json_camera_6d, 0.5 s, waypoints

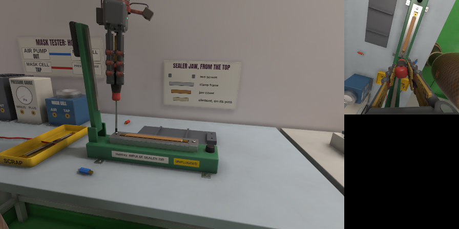R -157 -109 522, -10 95 30, 15 32 -94, 31. Base. Camera 296, 3 -96 -29
{"arm": {"position": [-0.157, -0.109, 0.522], "rotation": [0.984, 0.043, 0.174, 0.152, 0.316, -0.937], "gripper": 0.031}, "base": [0.000, 0.000, 0.000]}

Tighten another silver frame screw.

{"arm": {"position": [-0.153, -0.107, 0.524], "rotation": [0.467, 0.311, -0.828, -0.879, 0.061, -0.473], "gripper": 0.000}, "base": [0.000, 0.000, 0.000]}
